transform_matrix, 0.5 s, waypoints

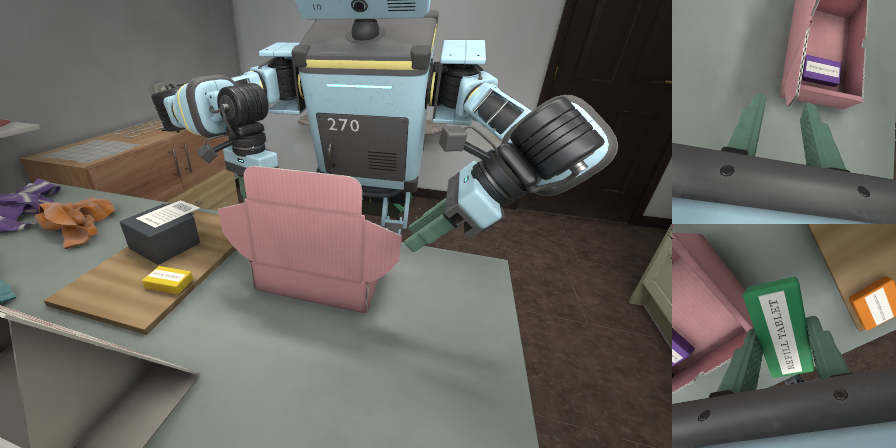R 484 -144 979, -1 -1 -100, -36 -93 1, 41. L 620 202 1041, -3 -67 -74, -100 4 1, 34. Base. Camera 1070 211 1305, -83 -25 -49, -28 96 -1
right matrix: 0.934 -0.358 -0.007 0.484 -0.358 -0.934 -0.006 -0.144 -0.004 0.008 -1.000 0.979; gripper: 0.041
left matrix: -0.021 -0.999 -0.031 0.620 -0.744 0.036 -0.667 0.202 0.667 0.009 -0.745 1.041; gripper: 0.034
base: 0.000 0.000 0.000

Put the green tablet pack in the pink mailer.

right matrix: 0.999 -0.043 0.000 0.521 -0.043 -0.999 0.001 -0.047 0.000 -0.001 -1.000 0.942; gripper: 0.040
left matrix: -0.021 -0.999 -0.031 0.620 -0.744 0.036 -0.667 0.202 0.668 0.009 -0.744 1.040
